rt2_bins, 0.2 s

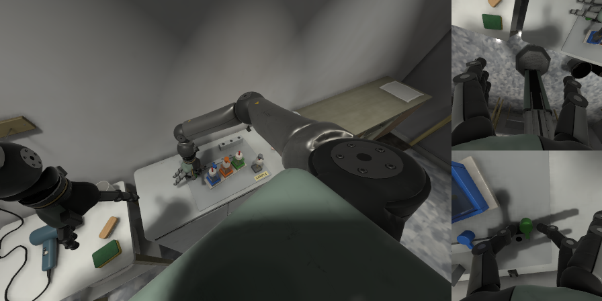R 539 -173 35, -1 2 -100, 30 95 2, 33, tips 0 -26 145, 23 103 129, 0 25 146, -23 99 132. L 392 125 381, 0 0 -100, 0 -100 0, 126, tips 0 76 145, 23 -74 147, 0 -74 147, -23 -74 147. Base. Head -39 53. Camera 114 -47 805, 46 -38 -80, -63 -78 0

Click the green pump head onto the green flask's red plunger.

0 128 128 125 128 128 128 210 128 131 128 128 128 128 128 122 128 128 128 128 128 128 128 128 128 128 0 128 128 128 128 128 128 128 128 128 128 128 128 128 128 128 128 128
